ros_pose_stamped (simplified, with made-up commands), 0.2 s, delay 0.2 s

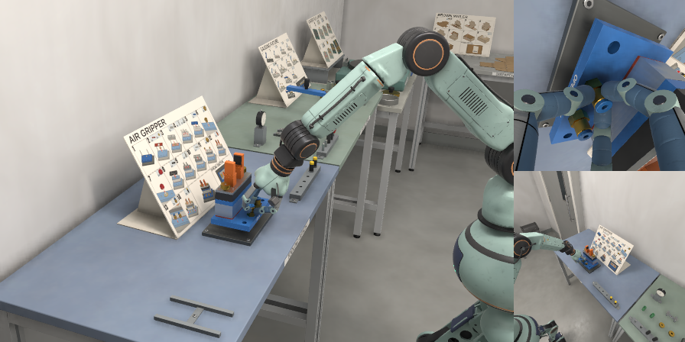R 601 184 74, 49 -6 -87, 87 -10 49, 12, tips 0 -14 142, 13 3 145, -11 10 147. Base. Camera 164 1418 768, 30 -86 -41, -94 -34 3
pose: {position: {x: 0.6014, y: 0.1836, z: 0.0741}, orientation: {x: 0.723, y: 0.643, z: 0.166, w: 0.191}}
gripper: {position: 0.0116}
thumb: {thumb_x: 0.0000, thumb_y: -0.0135, thumb_z: 0.1422}
index: {index_x: 0.0127, index_y: 0.0034, index_z: 0.1450}
middle: {middle_x: -0.0107, middle_y: 0.0102, middle_z: 0.1467}
base: {forward: 0.0000, left: 0.0000, turn_left: 0.000}

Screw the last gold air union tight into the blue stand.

pose: {position: {x: 0.6016, y: 0.1833, z: 0.0741}, orientation: {x: 0.723, y: 0.643, z: 0.166, w: 0.191}}
gripper: {position: 0.0074}
thumb: {thumb_x: 0.0000, thumb_y: -0.0074, thumb_z: 0.1403}
index: {index_x: -0.0098, index_y: 0.0006, index_z: 0.1325}
middle: {middle_x: 0.0084, middle_y: -0.0055, middle_z: 0.1319}
base: {forward: -0.0001, left: 0.0000, turn_left: 0.000}
